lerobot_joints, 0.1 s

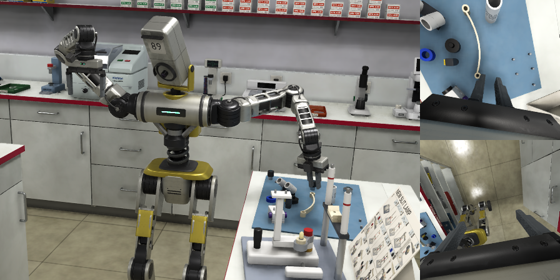R joints -5 132 43 103 -39 106 -140, 301 -269 483, 0 0 -100, 0 -100 0, 110. L joints 71 128 -91 117 -99 78 140, 116 580 145, -17 18 -97, 53 84 6, 22. Torso joints 416. Base. Camera 2011 453 846, -95 -15 -28, -16 99 4
{"right_j1.pos": -5.2, "right_j2.pos": 132.1, "right_j3.pos": 43.2, "right_j4.pos": 103.1, "right_j5.pos": -38.6, "right_j6.pos": 106.0, "right_j7.pos": -140.2, "right_grip.pos": 100, "left_j1.pos": 71.1, "left_j2.pos": 128.5, "left_j3.pos": -91.3, "left_j4.pos": 117.3, "left_j5.pos": -99.1, "left_j6.pos": 78.0, "left_j7.pos": 139.7, "left_grip.pos": 20, "t1.pos": 415.5, "forward.pos": 0.0, "left.pos": 0.0, "turn_left.pos": 0.0}

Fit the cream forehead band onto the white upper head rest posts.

{"right_j1.pos": -5.1, "right_j2.pos": 132.0, "right_j3.pos": 43.1, "right_j4.pos": 103.4, "right_j5.pos": -38.7, "right_j6.pos": 105.8, "right_j7.pos": -140.1, "right_grip.pos": 100, "left_j1.pos": 71.8, "left_j2.pos": 132.2, "left_j3.pos": -99.0, "left_j4.pos": 114.9, "left_j5.pos": -99.0, "left_j6.pos": 73.8, "left_j7.pos": 142.2, "left_grip.pos": 20, "t1.pos": 416.9, "forward.pos": -0.1, "left.pos": 0.0, "turn_left.pos": 0.0}
